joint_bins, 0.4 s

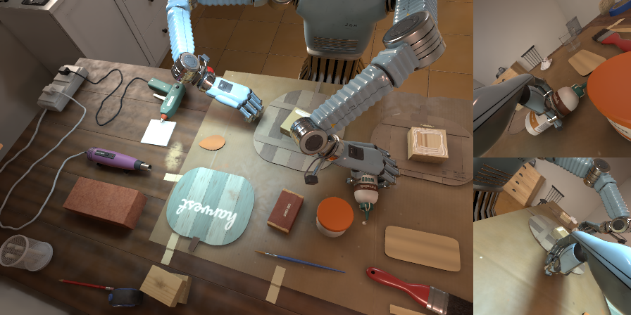R joints 68 98 -58 106 146 -61 -82, 480 -223 20, 0 0 -100, 0 100 0, 8, tips 16 75 126, 25 98 127, 7 101 127, -11 95 122, -28 98 106. L joints 124 30 -117 61 99 -106 145, 648 164 28, 0 0 -100, 15 -99 0, 57, tips 16 -50 129, 25 -123 128, 6 -124 127, -11 -124 122, -27 -121 106. Torso joints 171. Camera 1020 49 774, -42 -29 -86, -31 94 -16

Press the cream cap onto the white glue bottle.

129 128 129 128 128 127 129 0 128 128 128 128 128 128 128 128 128 128 128 128 128 128 128 129 128 128 128 128 127 127 99 128 128 128 128 128 128 128 128 128 128 128 128 128 128 128 128
